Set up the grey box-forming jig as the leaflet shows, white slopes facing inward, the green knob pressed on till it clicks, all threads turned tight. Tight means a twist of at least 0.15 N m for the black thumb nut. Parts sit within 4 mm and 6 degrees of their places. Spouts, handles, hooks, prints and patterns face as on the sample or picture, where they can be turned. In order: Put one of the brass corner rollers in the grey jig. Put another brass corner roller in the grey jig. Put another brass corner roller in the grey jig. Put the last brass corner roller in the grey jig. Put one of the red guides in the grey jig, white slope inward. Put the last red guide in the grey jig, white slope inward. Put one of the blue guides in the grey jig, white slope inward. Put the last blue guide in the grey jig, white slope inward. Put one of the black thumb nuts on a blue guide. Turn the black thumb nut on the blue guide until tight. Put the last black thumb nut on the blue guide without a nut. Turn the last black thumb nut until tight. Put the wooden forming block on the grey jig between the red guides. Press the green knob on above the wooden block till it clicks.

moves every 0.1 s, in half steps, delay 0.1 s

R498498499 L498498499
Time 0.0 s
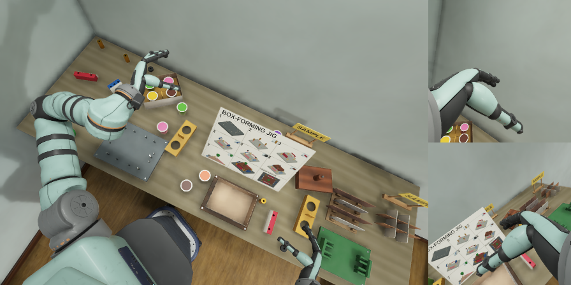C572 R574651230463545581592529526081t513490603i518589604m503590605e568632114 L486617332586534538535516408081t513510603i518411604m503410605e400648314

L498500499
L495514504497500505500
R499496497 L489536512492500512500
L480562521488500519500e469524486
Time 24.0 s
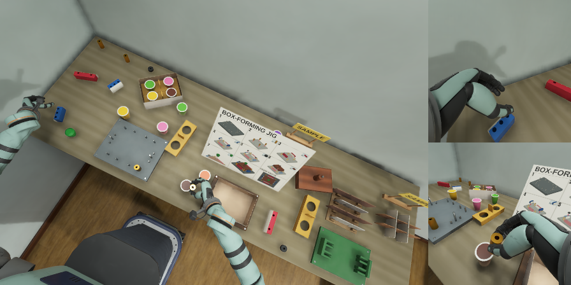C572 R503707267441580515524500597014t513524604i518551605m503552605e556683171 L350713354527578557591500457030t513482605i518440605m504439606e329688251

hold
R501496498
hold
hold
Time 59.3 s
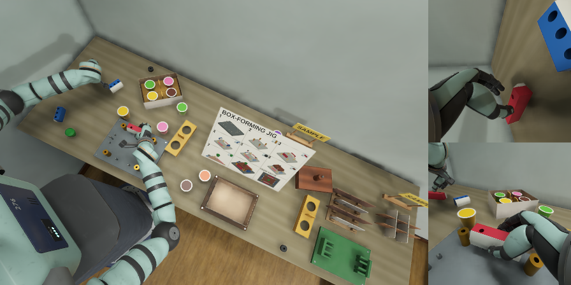C572 R443723328443578526542500591025t511522604i517558605m504559605e482685225 L379726402441580506489499401033t513483605i518438605m503438605e341681334

R500496496t503519494
L501496498
Lt500503500i500497500m500498500
R499498497 L496500498t500504500i500496500m500496500
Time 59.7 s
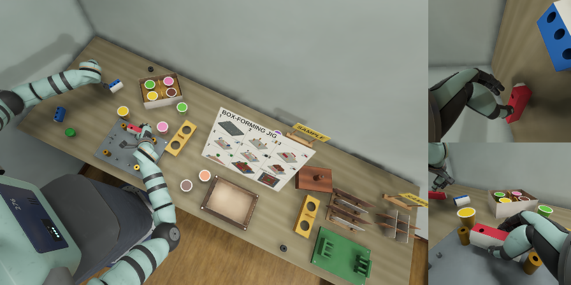C572 R443723328443578526542500591025t512521604i517558605m504559605e483685225 L379726402441580506489499401033t513484605i518438605m503438605e341681334

R499498497500502500500 L495504497t500504500
R499498497500504500500 L492504498
R498498499499504502500 L492504498
R498498499501504503500 L492506498
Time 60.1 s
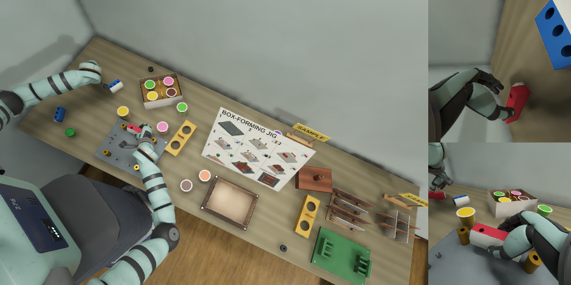C572 R443724328444578527544501590025t512521604i517558605m504559605e482685225 L378727402441580506489499401041t512487605i518434605m503434605e340681333

R499498497502504501500 L492506498
R499500497 L492504498
R499502497 L495504497
R499504497 L495504497
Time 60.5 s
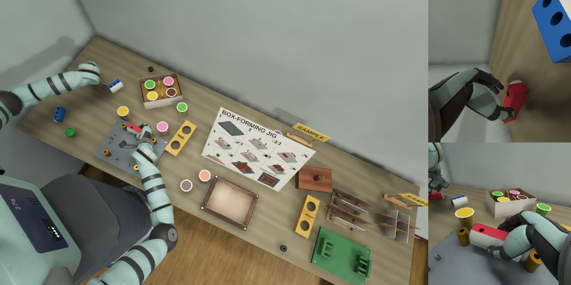C572 R443724328444577529546500589025t512521604i517558605m504559605e481686224 L376730402441580506489499401041t512488605i518434605m503434605e339681333

R499506497 L494504499
R499506497 L492506498
R499506497 L492506498
R500506496 L494504499
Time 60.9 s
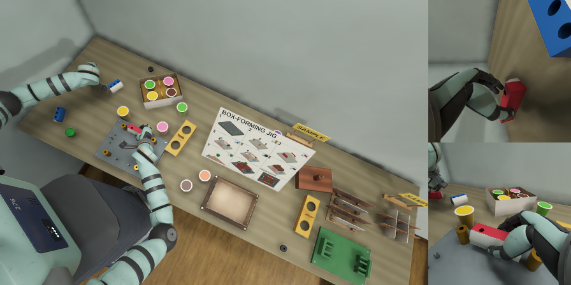C572 R443726328444577529546500589025t512521604i517558605m504559605e480687224 L375732402441580506489499401041t512488605i518434605m503434605e339681333

R500504496 L495504497
R501504498 L493506496
R499506497 L492506498
R499504497 L492504498
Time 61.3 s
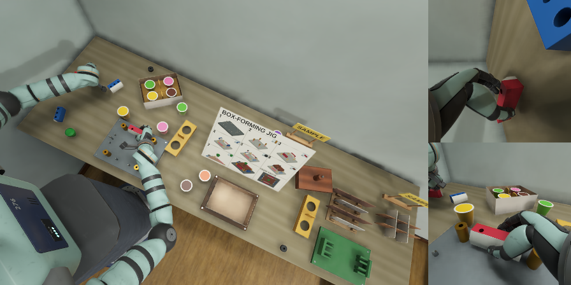C572 R443728328444577529546500589025t512521604i518558605m504559605e479688224 L373734402441580506489499401041t512488605i518434605m503434605e338681332

R499504497 L495504497
R499506497 L496502498
R501506498
R502504496 L499496497
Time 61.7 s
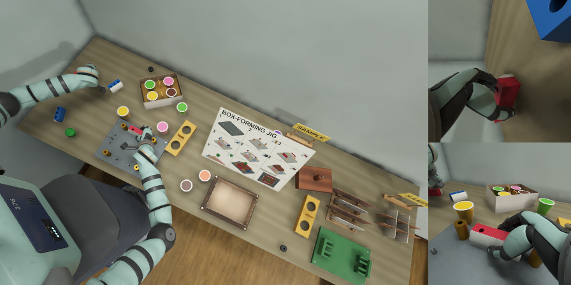C572 R443730328443577529546500589025t512521604i518558605m504559605e479688224 L372735402441580506489499401041t512488605i518434605m503434605e338681332

R500500496
hold
hold
Rt501510498i500493499m500496499 Lt500494500i500505500m500504500
Rt500499500i500499500m500499500
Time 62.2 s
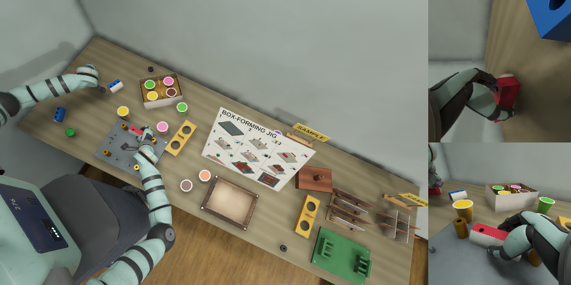C572 R443731328444577529546500589025t512522604i518558605m504559605e479688224 L372735402441580506489499401041t512488605i518434605m503434605e338681332

Ri500501500m500501500 Lt500494500m500505500
Rt500499500i500502500m500502500 Lt500495500i500504500m500504500
Rt500499500i500502500m500502500 Lt500495500i500504500m500504500
Rt500498500i500503500m500503500 Li500504500m500504500
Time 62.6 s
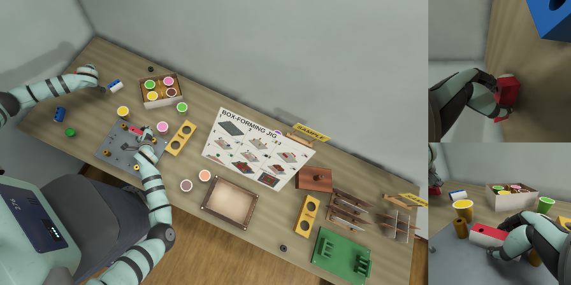C572 R443731328444577529546500589029t512519604i518560606m504561605e479688224 L372735402441580506489499401029t513481605i518440605m503440605e338681332

Rt500493500i500505500m500506500 Lt500501500i500499500m500504500
Rt500495500i500503500m499507500 Lt500494499i499503500m500501500
Rm499506500 Lt501486496i499507498m500502499
Rt501499500m499505500 Lt502478493i499512496m500504498
